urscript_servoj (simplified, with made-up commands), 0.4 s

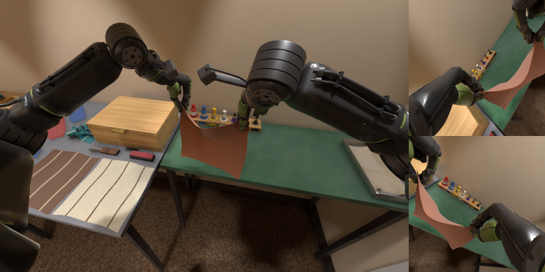R joints 91 20 -66 112 56 -109 82, 470 -25 292, 9 4 -99, 99 -8 9, 0, tips 16 37 126, 25 51 126, 8 51 127, -10 43 56, -22 42 51. L joints 87 46 -61 103 76 -80 24, 529 162 290, 6 -2 -100, -86 50 -6, 0, tips 16 -38 126, 24 -51 126, 7 -49 127, -10 -43 56, -22 -42 50. Torso joints 390. Base. Head 10 42. Camera 106 16 566, 73 13 -67, 18 -98 0
right: servoj([1.5953, 0.3548, -1.1509, 1.9514, 0.9732, -1.9076, 1.4373])
right: rq_move(255)
right: set_thumb([0.016, 0.037, 0.126])
right: set_index([0.025, 0.051, 0.126])
right: set_middle([0.008, 0.051, 0.127])
right: set_ring([-0.010, 0.043, 0.056])
right: set_little([-0.022, 0.042, 0.051])
left: servoj([1.5248, 0.8104, -1.0688, 1.7921, 1.3291, -1.3955, 0.4135])
left: rq_move(255)
left: set_thumb([0.016, -0.038, 0.126])
left: set_index([0.024, -0.051, 0.126])
left: set_middle([0.007, -0.049, 0.127])
left: set_ring([-0.010, -0.043, 0.056])
left: set_little([-0.022, -0.042, 0.050])
set_torso([0.390])
set_base([0.000, 0.000, 0.0000])
set_head([0.1761, 0.7342])

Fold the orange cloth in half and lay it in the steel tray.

right: set_thumb([0.016, 0.054, 0.120])
right: set_index([0.022, 0.044, 0.123])
right: set_middle([0.006, 0.041, 0.122])
right: set_ring([-0.011, 0.042, 0.056])
right: set_little([-0.021, 0.041, 0.051])
left: set_thumb([0.016, -0.054, 0.120])
left: set_index([0.022, -0.044, 0.123])
left: set_middle([0.006, -0.041, 0.122])
left: set_ring([-0.010, -0.043, 0.055])
set_base([0.000, 0.000, 0.0003])
set_head([0.1783, 0.7342])
